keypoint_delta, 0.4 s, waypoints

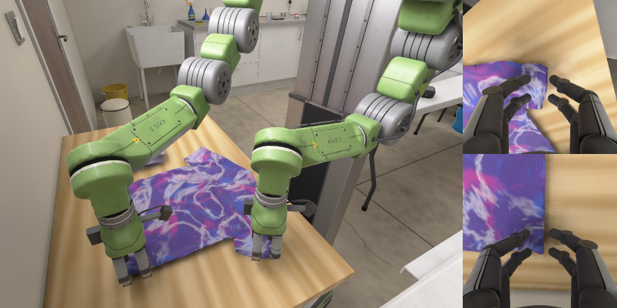R -193 483 302, -2 100 4, 42 4 -90, 29, tips 19 -23 147, 18 23 147, -18 23 147, -18 -23 147. L 78 484 351, 0 100 4, -7 4 -100, 29, tips 18 23 147, 18 -23 147, -18 -22 147, -18 23 147. Base. Camera 518, 1 57 82, 100 -1 0

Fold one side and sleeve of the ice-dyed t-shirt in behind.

R501519504498499505500499495t500500500i500500500m500500500r500500500 L500519500500501496500501505t500499500i500500500m500500500r500499500 B500500500
